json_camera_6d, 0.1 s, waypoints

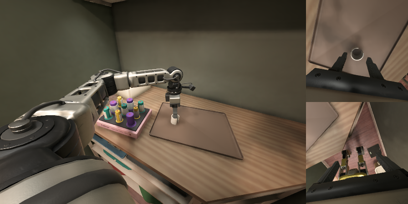R 283 124 111, 0 83 56, 72 39 -58, 110. L 121 54 558, 14 84 53, -15 55 -82, 59. Base. Head 44 34. Camera 435, 0 -83 -56
{"right": {"position": [0.283, 0.124, 0.111], "rotation": [0.697, -0.399, 0.596, 0.717, 0.388, -0.578], "gripper": 0.110}, "left": {"position": [0.121, 0.054, 0.558], "rotation": [0.979, -0.031, -0.201, -0.151, 0.547, -0.824], "gripper": 0.059}, "base": [0.000, 0.000, 0.000], "head": [0.771, 0.591]}

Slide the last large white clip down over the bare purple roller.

{"right": {"position": [0.283, 0.124, 0.111], "rotation": [0.697, -0.400, 0.596, 0.717, 0.388, -0.578], "gripper": 0.110}, "left": {"position": [0.126, 0.071, 0.569], "rotation": [0.979, -0.031, -0.200, -0.151, 0.547, -0.824], "gripper": 0.059}, "base": [0.000, 0.000, 0.000], "head": [0.762, 0.595]}
